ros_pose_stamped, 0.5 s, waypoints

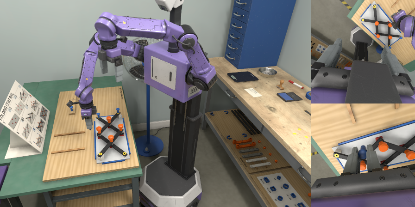R 562 -120 167, 0 0 -100, -61 -79 1, 20. L 521 75 529, 0 0 -100, 0 -100 0, 94. Base. Camera 1050 885 1001, -59 -60 -54, -72 69 2
right_pose: {position: {x: 0.5615, y: -0.1203, z: 0.1674}, orientation: {x: 0.946, y: -0.324, z: -0.001, w: 0.003}}
right_gripper: {position: 0.0200}
left_pose: {position: {x: 0.5209, y: 0.0746, z: 0.5287}, orientation: {x: -1.000, y: 0.000, z: 0.000, w: 0.000}}
left_gripper: {position: 0.0940}
base: {forward: 0.0000, left: 0.0000, turn_left: 0.000}

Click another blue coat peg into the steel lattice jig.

right_pose: {position: {x: 0.5801, y: 0.0059, z: 0.1367}, orientation: {x: 0.943, y: -0.331, z: 0.001, w: 0.001}}
right_gripper: {position: 0.0000}
left_pose: {position: {x: 0.5208, y: 0.0748, z: 0.5287}, orientation: {x: -1.000, y: 0.000, z: 0.000, w: 0.000}}
base: {forward: -0.0001, left: 0.0000, turn_left: 0.000}
